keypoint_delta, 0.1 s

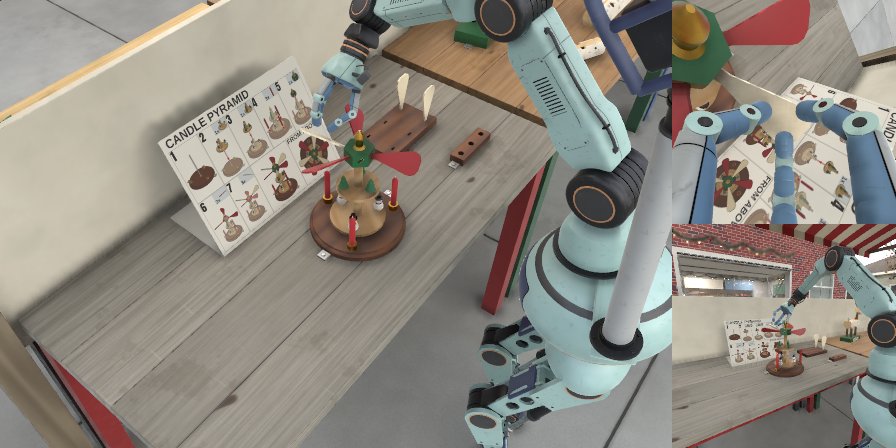R -37 879 1092, -42 70 -58, -90 -30 30, 26, tips 0 -21 147, 18 10 146, -18 11 146. Base. Camera 1149, -1 74 67, 100 1 0

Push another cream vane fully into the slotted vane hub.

R516477531516513510506511506t500500500i500500500m500500500
